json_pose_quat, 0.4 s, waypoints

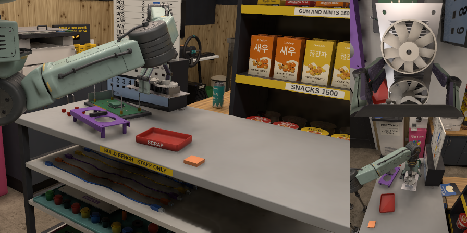R 762 60 115, 0 0 -100, 100 2 0, 100. Base. Camera -123 -876 400, 69 66 -29, 70 -72 4
{"arm": {"position": [0.762, 0.060, 0.115], "rotation": [0.001, -0.701, -0.713, -0.003], "gripper": 0.100}, "base": [0.000, 0.000, 0.000]}

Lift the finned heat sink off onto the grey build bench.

{"arm": {"position": [0.772, -0.020, 0.102], "rotation": [-0.002, -0.678, -0.735, 0.000], "gripper": 0.088}}
